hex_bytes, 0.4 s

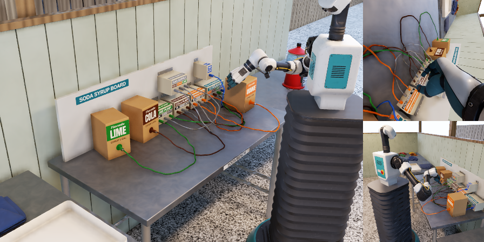R 285 816 2099, -42 75 52, -63 17 -76, 15, tips 15 26 125, 15 68 126, 6 43 74, -10 40 66, -22 39 59. Base. Camera 1053, 0 44 90, 100 -1 0

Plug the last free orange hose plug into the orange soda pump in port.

80B8057E2800800800D98800800800800800800800800800800800800800800800800800800
